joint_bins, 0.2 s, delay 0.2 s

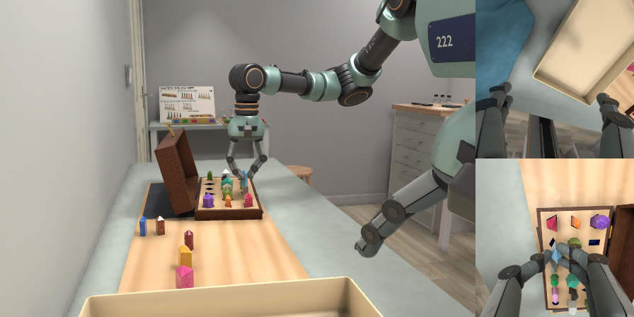R joints -7 54 114 54 -96 25, 385 -418 106, 1 0 -100, 100 -10 1, 5, tips 0 -12 145, 12 11 146, -12 11 146. L joints 0 47 130 68 -107 156, 363 281 190, 0 -26 -97, 50 -84 22, 126, tips 0 75 145, 12 -74 147, -12 -74 147. Torso joints 763. Base. Camera 566 505 348, -17 -96 -21, -99 17 0

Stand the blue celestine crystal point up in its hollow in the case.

127 126 126 126 129 126 0 128 128 128 128 128 128 128 128 128 128 128 128 128 128 128 255 128 128 128 128 128 128 128 128 128 128 128 128 128
